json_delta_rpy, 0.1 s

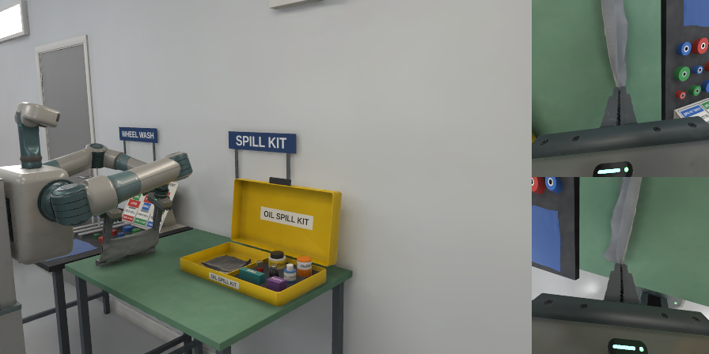R 395 190 135, 0 31 -95, 0 -95 -31, 2. L 646 190 136, 0 31 -95, -1 95 31, 2. Base. Camera -503 -1559 697, 73 66 -16, 67 -74 -1

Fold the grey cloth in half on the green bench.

{"right": {"position": {"x": -0.1, "y": -11.5, "z": -8.7}, "grip": 0.01}, "left": {"position": {"x": 0.8, "y": -11.5, "z": -9.8}, "rotation": {"roll": 0.6, "pitch": -0.2, "yaw": 0.0}, "grip": 0.01}}
